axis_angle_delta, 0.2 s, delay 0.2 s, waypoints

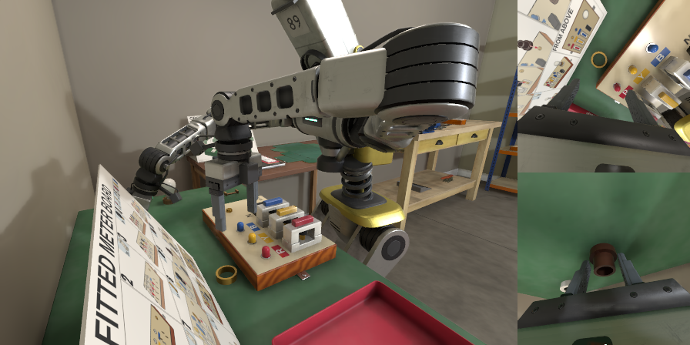R 634 -31 830, 40 -1 -91, 3 100 0, 50. L 379 210 951, 0 0 -100, -81 -59 0, 84. Base. Camera 462 669 1183, -26 -92 -29, -96 28 -2

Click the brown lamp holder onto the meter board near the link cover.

right position: 0.0 0.0 0.0; rotation: -0.56 0.83 -0.05 0.2; gripper: 2.4
left position: 0.0 0.0 0.0; rotation: 0.72 -0.69 -0.06 0.2
base: 0.0 0.0 -0.1
